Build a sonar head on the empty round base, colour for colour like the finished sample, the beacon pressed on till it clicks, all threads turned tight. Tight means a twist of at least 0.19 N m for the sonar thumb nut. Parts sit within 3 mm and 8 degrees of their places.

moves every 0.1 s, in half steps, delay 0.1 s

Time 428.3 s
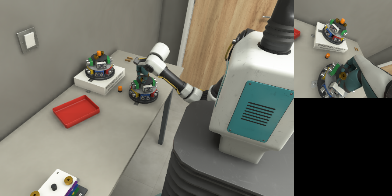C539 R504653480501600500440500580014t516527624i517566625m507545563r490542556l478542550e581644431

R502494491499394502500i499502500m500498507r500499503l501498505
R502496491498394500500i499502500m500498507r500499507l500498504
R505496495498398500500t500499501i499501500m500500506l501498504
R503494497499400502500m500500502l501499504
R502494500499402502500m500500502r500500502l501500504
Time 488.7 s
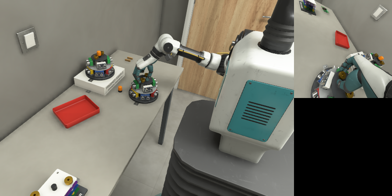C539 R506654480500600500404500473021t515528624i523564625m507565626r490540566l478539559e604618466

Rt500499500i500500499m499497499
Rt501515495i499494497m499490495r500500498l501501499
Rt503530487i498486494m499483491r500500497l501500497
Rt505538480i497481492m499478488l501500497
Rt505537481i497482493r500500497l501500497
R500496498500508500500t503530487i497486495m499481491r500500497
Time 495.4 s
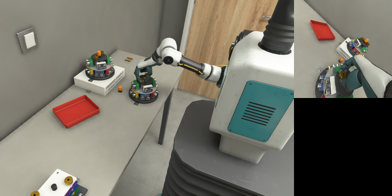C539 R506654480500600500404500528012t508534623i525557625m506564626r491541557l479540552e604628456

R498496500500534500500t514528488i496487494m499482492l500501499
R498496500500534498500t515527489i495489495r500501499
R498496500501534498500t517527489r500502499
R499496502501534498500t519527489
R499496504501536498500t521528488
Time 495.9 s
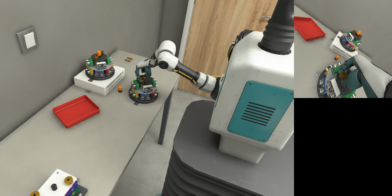C539 R505654479500600500416500554011t505534623i524554624m505565626r490543556l478542551e597637445

R499496506501536498500
R503496505501526498500t506528487i498491496m500478490
R507496504501514498500t496522488i498489494m500481491
Rt495517491i497486494m499482491
Rt494516492i497485494m499483492
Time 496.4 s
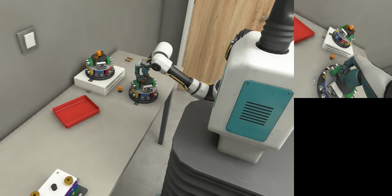C539 R504654480499600500429500570000t525549618i523555624m506560625r490543556l478542551e588642436

Rt494515493i498485494m499484492
Rt495513494i498485494m499484493
R510498500500500498500t493503498i498492496m498491495r500499502l500499501
R510498500t490486504i500505500m500501499r500498507l501498505
Rt489476505i502513500m500508499r500499506l501497506
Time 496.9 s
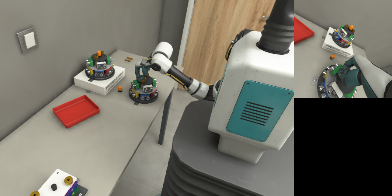C539 R504654480499600500429500570000t526549619i522556625m506561625r490542557l478541551e588642436

Rt488474506i501513501m500509500r500499504l501499507
Rt486470506r500500502l500500504
Rt484468505i500503500m500502500r500500502l500500503
Rt482465504r500500502l500500501
Rt479462504r500500502
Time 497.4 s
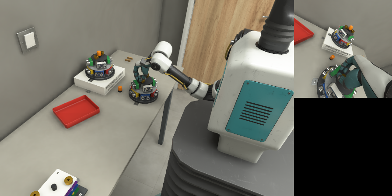C539 R503653480499600500429499571014t525541620i524570625m506570625r490541564l479539559e587642436

Rt477460503
R510500498500490500500t490486500r500499501
R500498498500460500500t506511500r500499501
R496498499500430500500t510518501
R498498500500414500500t508514500
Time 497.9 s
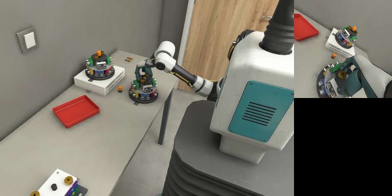C539 R506654480500600500418500557042t509513624i524570625m506570625r490540566l479539560e592640440

R500496500500412500500
R501496498498410500500
R500496498499420502500t501505499i499497499m500498499r500500499
R500496498499450502500t501511498i499494499m500495499r500500497l500500498
Rm500495499l501500497
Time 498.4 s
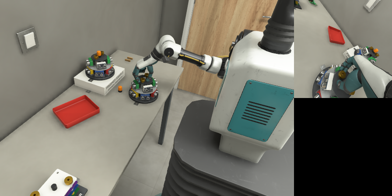C539 R506654481500600500401500487028t515526624i523568625m506569624r490540565l479539559e605620463

Rt500496501i501503501m500502501r500500501l500500501
Rt499492501i501505501l500500502
Rt499495502i501502501m500501502
Rt500510500i500488500m500489500
Rm500488500
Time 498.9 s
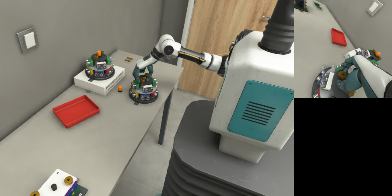C539 R506654481500600500401500484029t515524625i524568626m506568626r490540566l478539560e605619465

Rt501513497i499494498m500494498r500500499l500500499
R500498498t503523491i498492496m499489494r500500497l501500497
Rt505537482i497485493m499483490
Rt505537481i497483493m499482490r500500497l501501497
R500496498500508500500t505538481i496481492m499479490r500500497l501501497
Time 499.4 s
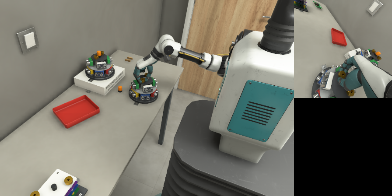C539 R506654481500600500401500484015t515533624i524562625m507563625r490540563l479539557e605619465

R497496497500520500500t504537481
R499496496500530500500r500500497l500500498
R500496498502534500500t506538480l500500498
R500496500502534500500t507535483i498484494m494480490r500501497l500500498
R500496500500534500500t509537481m494478489l500501498
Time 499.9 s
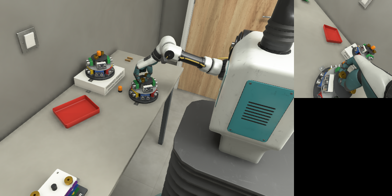C539 R505654480500600500400500505015t511532624i523560625m511564626r490540559l479540553e606622462

R499496502500532500500t512539480i497484493m495477488
R498496500502532500500m499478489r499501499
R498494500502534500500t513537481i496483493m501480490l500501499
R497494503502536500500
R498496500500534498500t515537481r500501499
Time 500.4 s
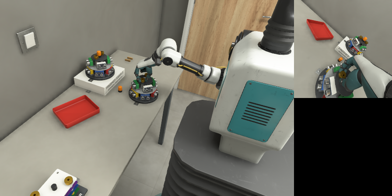C539 R505654480499600500406500533013t508534623i525560625m506563625r490542557l478541551e603630454

R498496500501534498500
R500496498502534500500t517538480i496482492r500501499
R500496498500534500500
R499496496500534500500t519537481m500482491
R497494495500534498500
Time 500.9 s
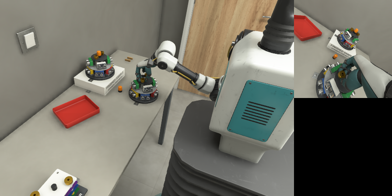C539 R506654481500600500419500559010t507535623i526560625m505560624r490543556l478542551e595638443

R497494495501526498500i494481491m501485492
Rt521534482i494481492m501485493
R497494495500504500500
Rt523534483i496482493
hold
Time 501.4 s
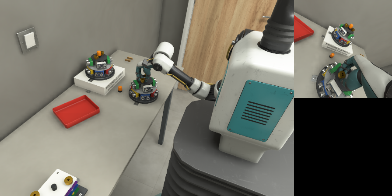C539 R506654481500600500429500570011t506535622i525561625m505560624r490543556l478542551e589642436

Rt516524490i497487495m500490495
R497496495t505507499i498496499m500497499
Rt500499500i499501500m500501500
Rt500497500i500504500m500503500
Rt502494500i500506500m500505500r500500501
Rt507488501i500511500m501511500r500497503l500499501
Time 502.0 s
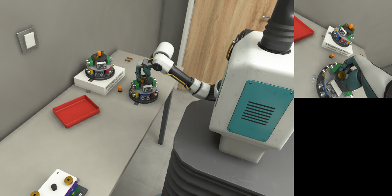C539 R505654481500600500429500570015t504533623i525563625m505563625r490543556l478542551e589642436

Rt510488501i499507500m501512500r500498506l501498505
Rt508494501i499503500m501504500r500499504l500499504
R500496498t504500501i499499500r500500503l500499503
R500490498r500500502l501498503
R500482498r500500502
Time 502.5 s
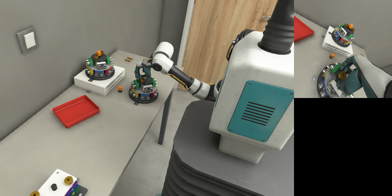C539 R505654480500600500429500570036t514521624i524572625m506572625r490540561l478540555e588642436

R500472498r500500502l501499502
R500462498r500500502
R500458498r500500502l500501501
R500460498r500500502
R500470498l500501501
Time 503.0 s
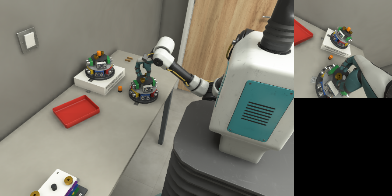C539 R505647480500600500429500570034t515523624i524571625m506571625r490540565l479538558e586641439

R500478498
Rl500500501
hold
R499496496
hold
R500496498
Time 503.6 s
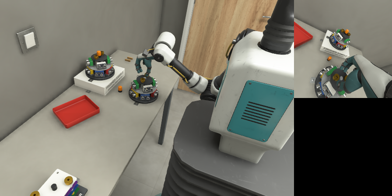C539 R505643480500600500429500570034t515523624i524571625m506571625r490540566l479539560e585640442

hold
hold
Rt500496501i499506502m500495498
Rt500485502i497518502m499480485
Rt500473500i494527500m499475469
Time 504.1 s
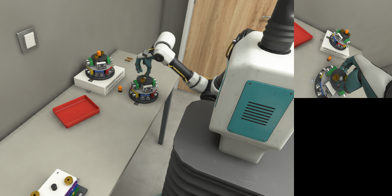C539 R505643480500600500429500570037t514520625i523575627m506568623r490540566l479539560e585639442

Rt501471498i493526497m500481461
Rt501480497i495516496m501493471
Rm501500483
Ri499503499m500499491
hold
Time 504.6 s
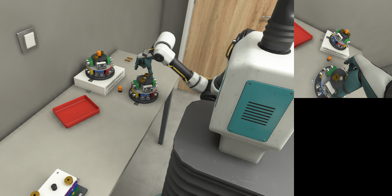C539 R505643480500600500429500570070t515489623i516603625m506545577r490540566l479539560e585640442

R498498499500502500500t500507501i500493501
R486498501500510500500t500516501i500488501
R475500506500522500500t500515501i500486501
R459506510502534500500t500512500i500489500
R448516513502544500500t499512500i499488500
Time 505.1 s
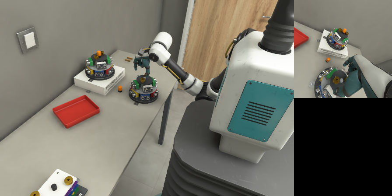C539 R502643482500600499437500577049t516503625i515590626m506543574r490540566l479539560e579641438

R432530517500556500500t500513500i500489500
R427542520500564500500t500511500i500489500
R425554520502566500500i501494499
R429562520502562500500t501522495i502478495m500500497r500500498l500501498
R438562517502554500500t500501500i500496500m501500500r499500500l501500500
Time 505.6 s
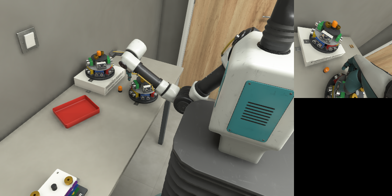C539 R484654487500600499483501599025t515519624i516574625m506543574r490540566l479539559e553639424

R454556513502542500500t501515497i501484497m500500499r500500499l500500499
R471546507502528501500t499491502i498510502m500500502r500500501l500500501
R484536504502516501500i499509501
hold
R500502498
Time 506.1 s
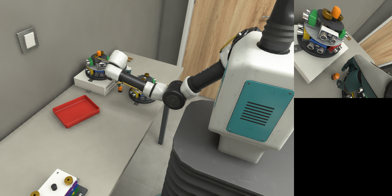C539 R475667489500600500512500599021t515522624i515572625m506543574r490540566l478539559e540632423

R501496498
hold
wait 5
R502506501
R503518505
R503528503
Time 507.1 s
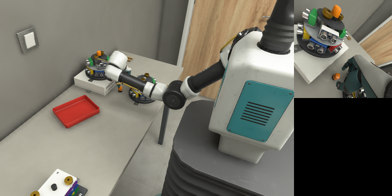C539 R475668490500600500512500599024t514520625i515574625m506543574r490540566l478539559e540632423

R500530500
R500526498
R500518498
R501508498
hold
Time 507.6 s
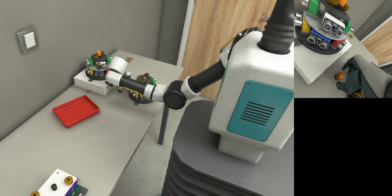C539 R475676491500600500512500599024t514520625i515574625m506543574r490540566l478539559e541632423

hold
hold
Rt501507500i500496500
hold
Rt501506500i500496500
Rt500505500i500496500
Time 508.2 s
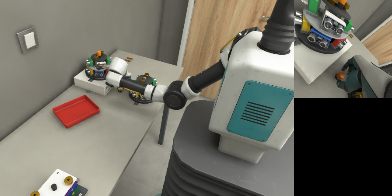C539 R475676491500600500512500599016t515526625i515571625m506543574r490540566l478539559e541632423

Rt500505500i500496500
Rt500505500i500496500
Rt500505500i500496500
Rt500505500i500496500
Rt500503499i500497499
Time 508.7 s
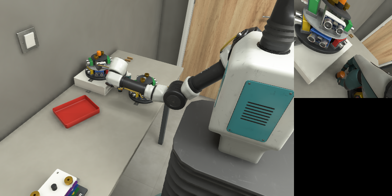C539 R475676491500600500512500599009t515532625i515567626m506543574r490540566l478539559e541632423

Rt501507497i501492498m500500497r500500498l501500498
Rt501511496i502489497r500500497
Ri501490497m500500497r500500497l501500497
R501486498i501489497m500500497r500500497
R501468498t501511497m500500497r500500497l500500498
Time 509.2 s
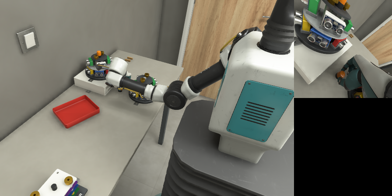C539 R475676491500600500512500599007t515533624i516565625m506543571r490540563l479539557e541632423

R501444498m500500497r500500497l500500498
R505422497500498500500
R519410495500486500500m500500497r500501497l500501498
R542410494500468500500
R560420492500452500500m500500497r500501498l500501498
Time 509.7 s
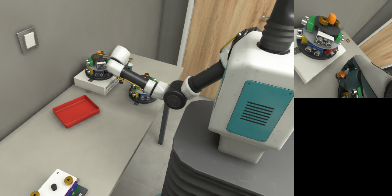C539 R477659490500600500505500600007t515533624i515565625m506543566r490540559l479540554e541632424

R574426490500440500500
R580436491500434500500m500501498r500501498l500501498
R584448490500432498500
R582460490500434498500
R572476491500440500500m500501499r499502499
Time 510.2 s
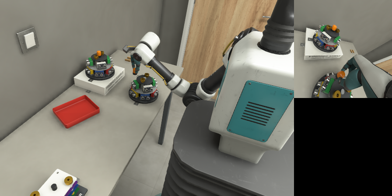C539 R497644489500600500452500588007t515533624i515565625m506544563r490542556l478541551e564640433

R557492490500450500500
R536510489498466500500
R518520491498482500500
R505514495
hold
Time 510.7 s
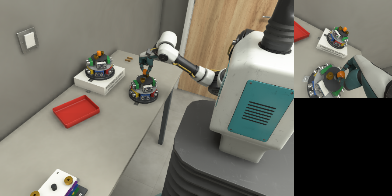C539 R508645487500600501426500568008t515533624i515565625m506545563r490543556l478542551e594633451

hold
hold
hold
hold
hold
R498498499
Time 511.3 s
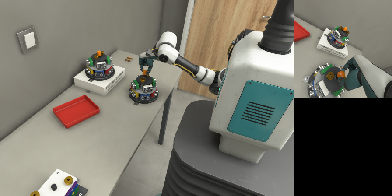C539 R508645487500600500427500568008t515533624i515565625m506545563r490543556l478542551e595633451

hold
hold
hold
R503502497499500502500
R507506494498500507500
R505506495
